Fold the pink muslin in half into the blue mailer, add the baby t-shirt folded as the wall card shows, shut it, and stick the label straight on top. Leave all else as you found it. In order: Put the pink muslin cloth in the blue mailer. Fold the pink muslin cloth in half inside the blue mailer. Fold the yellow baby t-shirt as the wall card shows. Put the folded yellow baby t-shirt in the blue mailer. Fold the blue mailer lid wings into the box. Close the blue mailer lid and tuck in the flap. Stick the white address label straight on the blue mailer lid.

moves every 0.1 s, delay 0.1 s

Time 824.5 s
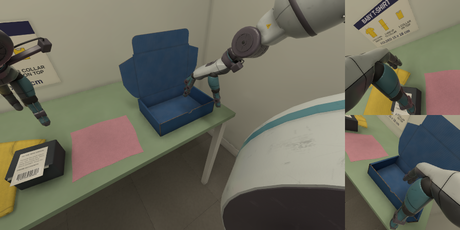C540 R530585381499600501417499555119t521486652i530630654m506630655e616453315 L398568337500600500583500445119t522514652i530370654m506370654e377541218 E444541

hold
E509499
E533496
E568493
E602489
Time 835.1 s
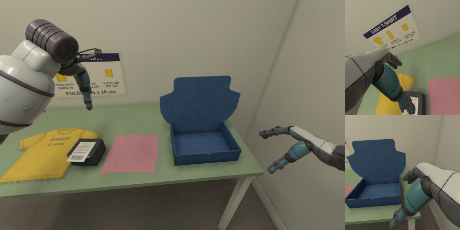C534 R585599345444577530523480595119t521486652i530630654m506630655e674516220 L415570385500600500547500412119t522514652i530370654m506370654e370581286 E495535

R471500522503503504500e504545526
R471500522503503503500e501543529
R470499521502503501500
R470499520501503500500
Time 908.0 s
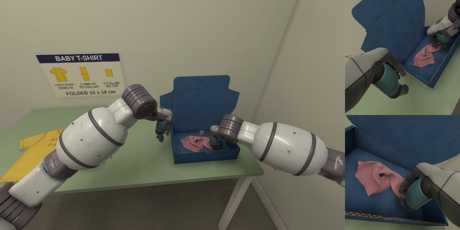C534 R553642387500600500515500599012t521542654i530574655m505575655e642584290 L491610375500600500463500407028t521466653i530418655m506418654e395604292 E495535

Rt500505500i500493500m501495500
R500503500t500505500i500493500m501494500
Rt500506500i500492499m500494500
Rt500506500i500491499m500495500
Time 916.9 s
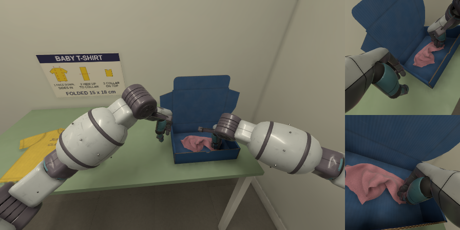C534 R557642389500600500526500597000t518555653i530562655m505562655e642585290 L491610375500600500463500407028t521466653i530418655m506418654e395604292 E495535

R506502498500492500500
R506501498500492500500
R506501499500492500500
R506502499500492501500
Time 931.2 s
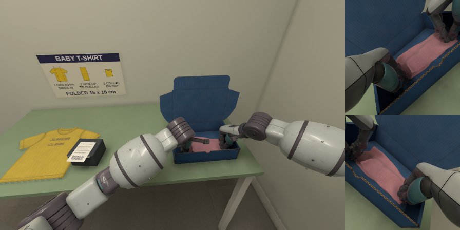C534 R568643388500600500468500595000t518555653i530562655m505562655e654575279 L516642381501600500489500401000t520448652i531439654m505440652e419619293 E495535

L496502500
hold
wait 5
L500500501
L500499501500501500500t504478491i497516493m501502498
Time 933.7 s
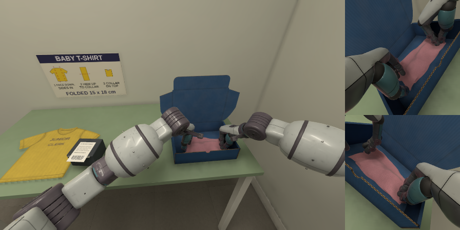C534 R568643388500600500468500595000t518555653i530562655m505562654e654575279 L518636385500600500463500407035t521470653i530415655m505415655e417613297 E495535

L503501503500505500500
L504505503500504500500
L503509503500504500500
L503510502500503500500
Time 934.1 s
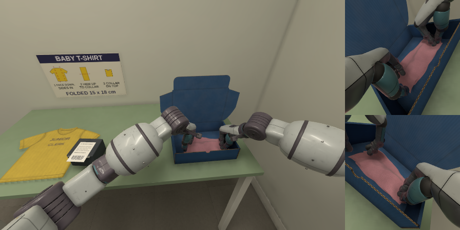C534 R568643388500600500468500595000t518555653i530562655m505562654e654575279 L520637386500600500457500410035t521470653i530415655m505415655e418612298 E495535

L502507502500502499500
L501504501
L500501501
hold
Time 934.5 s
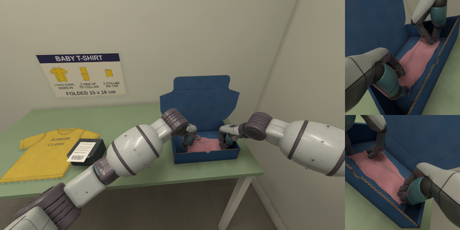C534 R568643388500600500468500595000t518556653i530562655m505562654e654575279 L520639386500600500455500411035t521470653i530415655m505415655e418613297 E495535

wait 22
L501503501
L501505502
L500506502500501501500
L500505502
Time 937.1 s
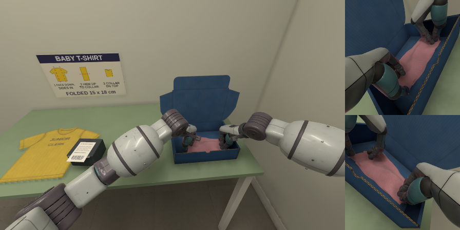C534 R568643388500600500468500595000t518556653i530562655m505562654e654575279 L520641387500600500455500411035t521470653i530415655m505415655e418613297 E495535

L500503502e499497502
hold
L500500501
hold
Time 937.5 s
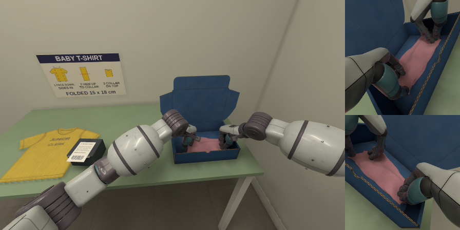C534 R568643388500600500469500595000t518556653i530562655m505562654e654575279 L520641387500600500454500411035t521470653i530415655m505415655e418613298 E495535

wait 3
L500501500
L500503500
L500504500
L500505500
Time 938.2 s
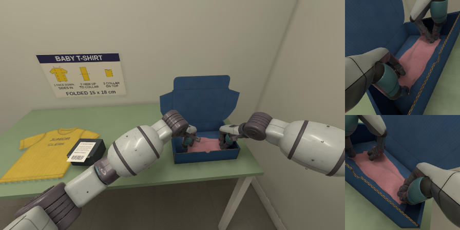C534 R568643388500600500469500595000t518556653i530562655m505562655e654575279 L520642387500600500454500411035t521470653i530415655m505415655e418613297 E495535

hold
Li500499500m501499500
hold
hold
Li501499500m500499500
L500504500
Lm500499500
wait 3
Lt500497500i500503500m500502500
Lt500495500i500505500m500504500
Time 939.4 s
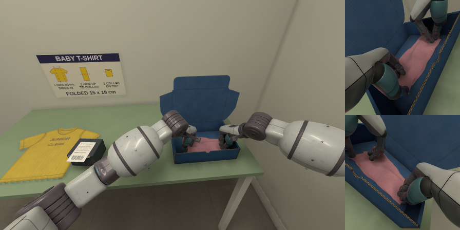C534 R568643388500600500469500595000t518556653i530562655m505562655e654575279 L520642387500600501454500411035t521470653i530415655m506415654e418613297 E495535

hold
Lt500495500i500505500m500504500
Lt500496500i500505500m500504501
Lt500496500i500505500m500504501
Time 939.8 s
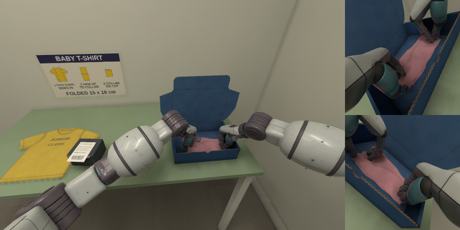C534 R568643388500600500469500595000t518556653i530562655m505562655e654575279 L521642387500600500454500411026t521465653i530419655m506419654e418613297 E495535

Lt500495500i500506500m500505500
Lt500495500i500506500m500505500
Lt500495500i500506500m500505500
Lt500495500i500507500m500505500
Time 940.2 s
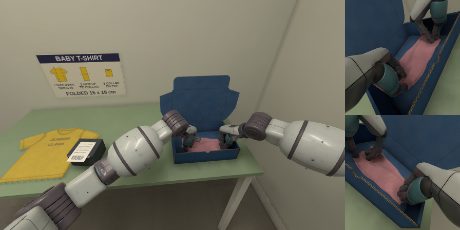C534 R568643388500600500469500595000t518556653i530562655m505562655e654575279 L521642388500600501454501411014t521460654i530426655m506425655e418613297 E495535

Lt500495500i500507500m500505500
Lt500494500i500508499m500505500
Lt500494500i500508499m500505500
Lt500494499i500502499m500506499
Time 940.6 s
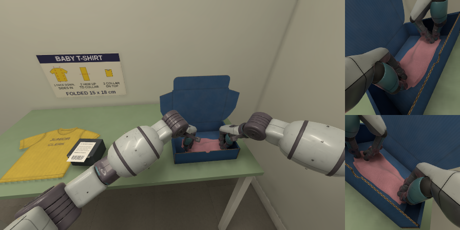C534 R568643388500600500469500595000t518556653i530562655m505562655e654575279 L521642388500600501454501411003t521455654i530434655m506431655e418613297 E495535

Lt500493499
Lt500492499m500505500
Lt500498499m500504500
L500504501m500504500
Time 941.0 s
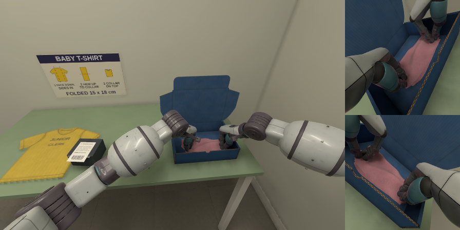C534 R568643388500600500469500595000t518556653i530562655m505562655e654575279 L521642387500600500454500411000t522451654i530433655m506437654e418613298 E495535

Lt501488496i499507498m500502499
Lt502476492i499514495m500505497
Lt503467486i499519491m500507495
Lt503471487
Li498519491m501507496
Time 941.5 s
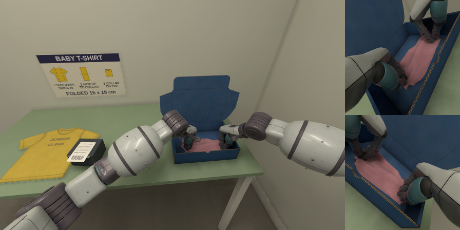C534 R568643388500600500469500595000t518556653i530562655m505562655e654575279 L521642387500600500454500411000t521445652i531435654m506440652e418613298 E495535

L500504500
hold
hold
hold
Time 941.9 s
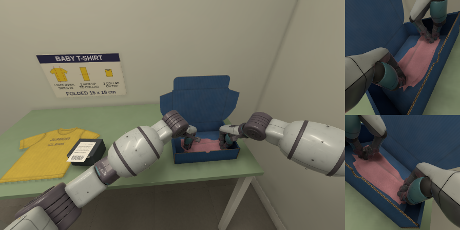C534 R568643388500600500469500595000t518556653i530562655m505562655e654575279 L521642387500600500454500411000t520444652i526432655m506442651e418613298 E495535

hold
hold
hold
hold
L499505500
hold
hold
L499504501
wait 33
L499498501
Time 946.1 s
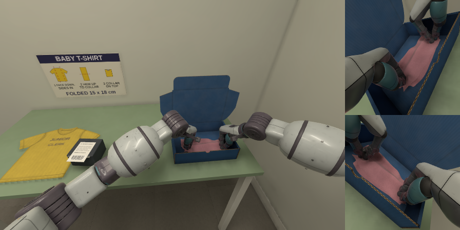C534 R568643388500600500469500595000t518556653i530562655m505562655e654575279 L521642387500600500454500411000t520444652i526432655m506442651e418613297 E495535

L499495502499499500500
L499492502
L500491501
L500493501
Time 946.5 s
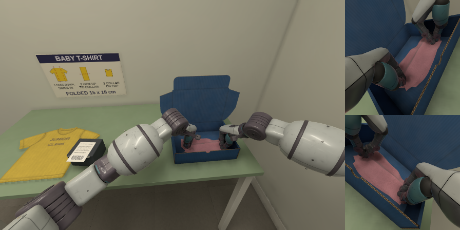C534 R568643388500600500469500595000t518556653i530562655m505562655e654575279 L520639388500600500455500411000t520444652i526432655m506442651e418612298 E495535

hold
hold
hold
Lt505475489i503521491m500502499
L501499501t503489494i503511495m500492501
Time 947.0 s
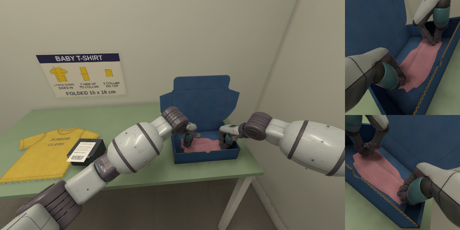C534 R568643388500600500469500595000t518556653i530562655m505562655e654575279 L520638388500600500455500411000t520444652i527432655m506442651e418612299 E495535

L501498502t501516501i503487500m499475505
L501497503501500500500t501533503i501476501m498462504
L501497504t500536503i501473501m499468503
L501497504501500500500t500525501i500481500m501483500
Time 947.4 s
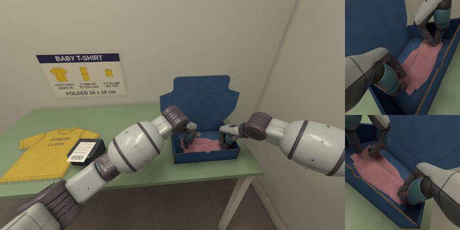C534 R568643388500600500469500595000t518556653i530562655m505562655e654575279 L521637389500600500455500411030t522464654i530416655m505412655e419611299 E495535

L501498503501500499500i500491499m501494499
L501499503
L500499503501500499500
L501499503502500500500
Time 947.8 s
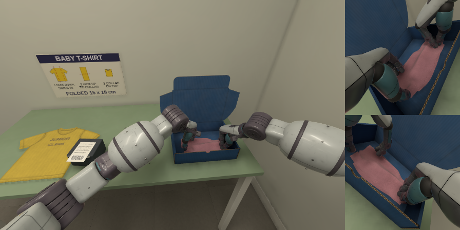C534 R568643388500600500469500595000t518556653i530562655m505562655e654575279 L521636390501600502455502411059t521481654i530402655m505402654e419611299 E495535

L501500502
L501501502
L500502502
L500503502500500499500
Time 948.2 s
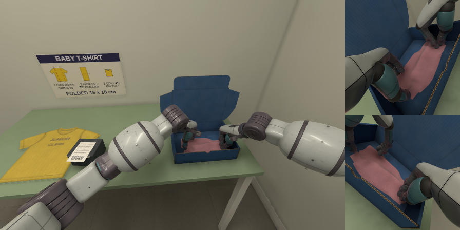C534 R568643388500600500469500595000t518556653i530562655m505562655e654575279 L521637391501600503455503411060t521482654i530402655m505402654e419611299 E495535

L501503502
L501504502
L501504502501500500500
L500505501
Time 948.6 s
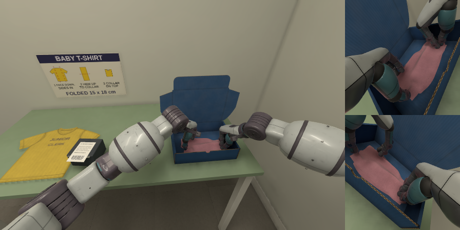C534 R568643388500600500469500595000t518556653i530562655m505562655e654575279 L521638392502600504455504411060t521482654i530402655m505402654e420612299 E495535

L500505501
L500506501
L500505501
hold
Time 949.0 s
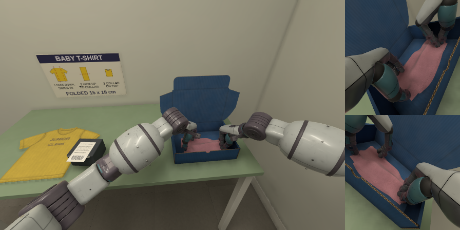C534 R568643388500600500469500595000t518556653i530562655m505562655e654575279 L521640392502600504455504411060t521482654i530402655m505402654e420613298 E495535

L500501500
L500501500
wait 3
L500501500
L500502501
L500504501
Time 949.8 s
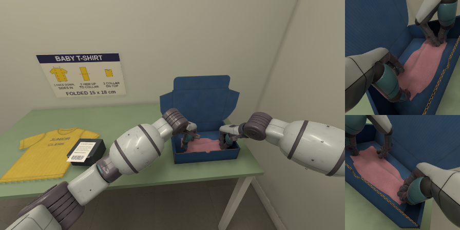C534 R568643388500600500469500595000t518556653i530562655m505562655e654575279 L521641392502600504455504411060t521482654i530402655m505402654e420613298 E495535

L500504500
L500505500
L500505500
hold
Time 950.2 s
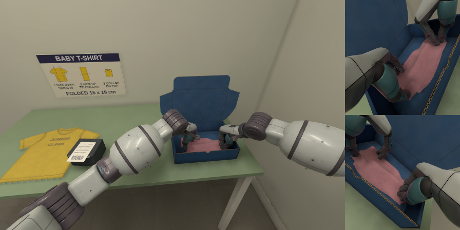C534 R568643388500600500469500595000t518556653i530562655m505562655e654575279 L521642393502600504455504411059t521481654i530402655m505402654e420613298 E495535

hold
Lt501501499
hold
L500503500
L500503500t501501500
Lt501501501
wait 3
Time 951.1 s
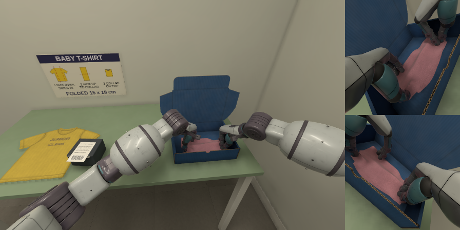C534 R568643388500600500469500595000t518556653i530562655m505562655e654575279 L521642393501600503455504411060t521482653i530402655m505402654e420613298 E495535

hold
Lt501502501
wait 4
Lt501500500i500501500m500501500
Lt501495500i500505500m500505500
Lt500492499i500508500m500508500
Lt500489500i500510500m500510500
L500505501t500488500i500510500m500511500
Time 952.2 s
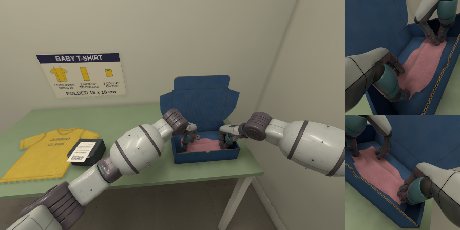C534 R568643388500600500469500595000t518556653i530562655m505562655e654575279 L522642392501600503455504411047t521477653i530410655m506410654e420613298 E495535

Lt501490500i500505500m500505500
L500504501t501499499i500501500m501500500
Lt501489497i500507498m500503499
Lt501499500i500501500m500501500
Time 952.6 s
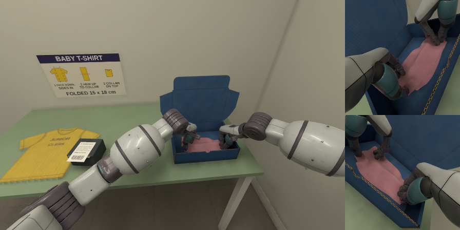C534 R568643388500600500469500595000t518556653i530562655m505562655e654575279 L522642393501600503455504411036t521471653i530416654m506415654e420613298 E495535

Lt501497500i500501500m500502500
Lt501497500i500501500m500501500
Lt502485497i500510498m500505499
Lt500500501i500499501m500500501
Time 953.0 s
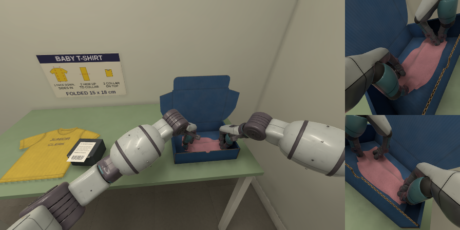C534 R568643388500600500469500595000t518556653i530562655m505562655e654575279 L521642393501600504455504411025t522465652i530421654m506418654e420613298 E495535

L500504501t500497500i500501500m500502500
Lt499507502i500494501m500498501
Lt499508502
L499504500t499508502
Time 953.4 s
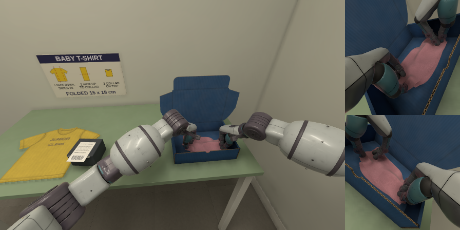C534 R568643388500600500469500595000t518556653i530562655m505562655e654575279 L522642393502600504455504411024t522463652i530418654m506418655e420613298 E495535

Lt499509502m500499500
Lt500509502
Lt500509501
Lt500509501
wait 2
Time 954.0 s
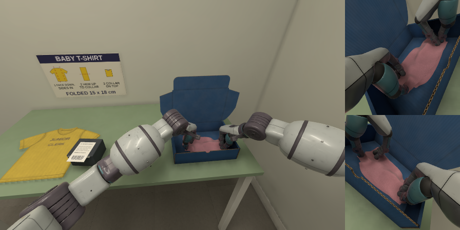C534 R568643388500600500469500595000t518556653i530562655m505562655e654575279 L522642393502600504455504411031t521468653i530417654m506417655e420613298 E495535

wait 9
Lt500499501i500503501m500504500
Lt500496500i500504500m500505500
L499504500t500495500i500505500m500505500
Lt500495500i500506500m500505500
Lt500495500i500505500m500505500
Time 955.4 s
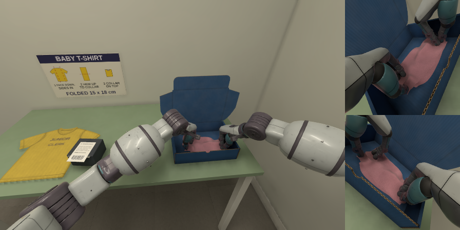C534 R568643388500600500469500595000t518556653i530562655m505563655e654575279 L521642393502600503455504411023t521465653i530421655m506422655e420613298 E495535

Lt500495500i500506500m500505500
Lt500494500i500506500m500506500
Lt500494500i500506500m500506500
Lt500493500i500506500m500506500
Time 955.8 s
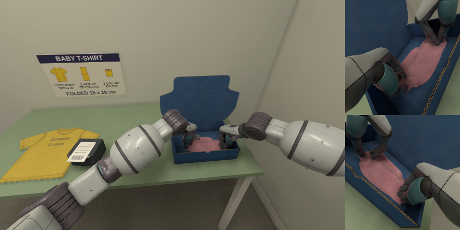C534 R568643388500600500469500595000t518556653i530562655m505563655e654575279 L521642393502600504455504411012t521461654i530429655m506429655e420613298 E495535

Lt500493499i500507499m500506499
Lt500492499i500507499m500506499
Lt501495499i500506499m500505500
Lt501498499m500502500
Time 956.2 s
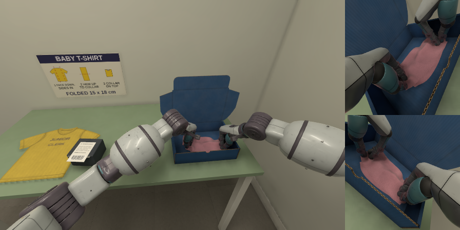C534 R568643388500600500469500595000t518556653i530562655m505562655e654575279 L521642393502600504455504411000t521455654i530435655m506436654e420613298 E495535

Lt502487496i499508497m500503499
L500504500t503475491i499515493m501506496
L500504500t504467487i499520491m501509495
hold
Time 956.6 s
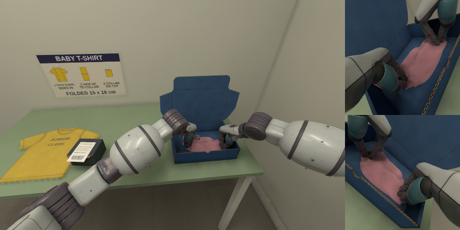C534 R568643388500600500469500595000t518556653i530562655m505562655e654575279 L521642393502600504455504411000t521453653i529435655m506439653e420613298 E495535

hold
L500504501i501522490
hold
Lt505468487
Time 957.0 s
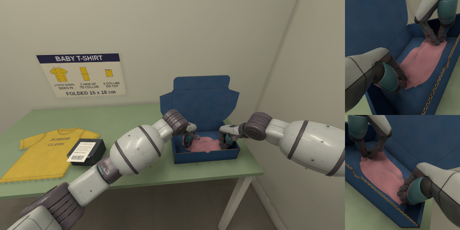C534 R568643388500600500469500595000t518556653i530562655m505562655e654575279 L521642393502600504455504411000t521453653i530436655m506439653e420613298 E495535

hold
Li496519491
hold
hold
hold
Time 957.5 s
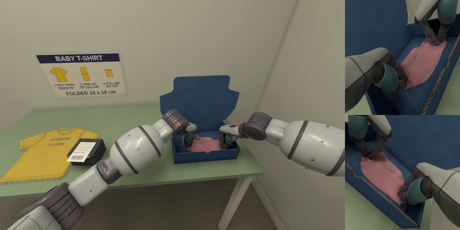C534 R568643388500600500469500595000t518556653i530562655m505562655e654575279 L522642393502600504455504411000t519452653i530437655m506439653e420613298 E495535

L499505501
hold
L499504501i499521490
hold
hold
Li498521491
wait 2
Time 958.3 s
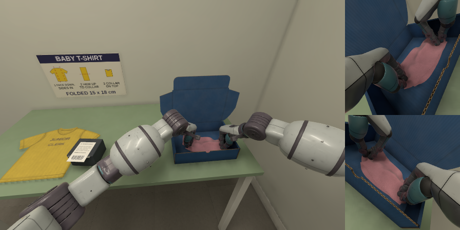C534 R568643388500600500469500595000t518556653i530562655m505562655e654575279 L522642393502600504455504411000t520452653i531437655m506439653e420613298 E495535

R500498501 L500503500m501508496
R500493501 L500502500501499500500t505469487
R500488502 L501500500
R500485502 L501498499500498499500
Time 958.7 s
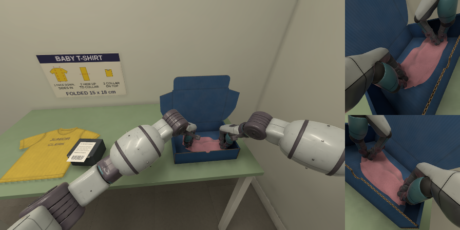C534 R568641388500600500469500595000t518556653i530562655m505563655e654575279 L521642393502600504456505411000t520452653i532438655m506439653e420613298 E495535

R500482502 L501495499500498499500m500509496
R500481501 L501492499500498500500
R500481501t503495501i500502500m501502500 L502490499501498500500
R500482501t502495500i500503500m500503500 L502489499501498500500t505468487
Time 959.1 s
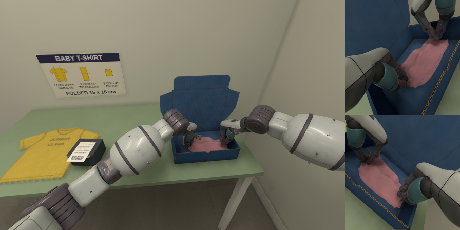C534 R568633389500600500469500595000t518556653i530562655m505563655e655572280 L522639392502600505458505409000t520452653i532438655m505440653e421613298 E495535

R501482501t502495500i501503500 L501490499501498500500i497520491
R502483501499498500500t502499500i501500500m500501500 L501488499500498500500
R504484500499497500500t502502499i500498499m500499499 L501488498500498500500m502509495
R507484501500496500500t502509497i499494498m500497499 L501486498501497499500t505471487i498520491m502510495
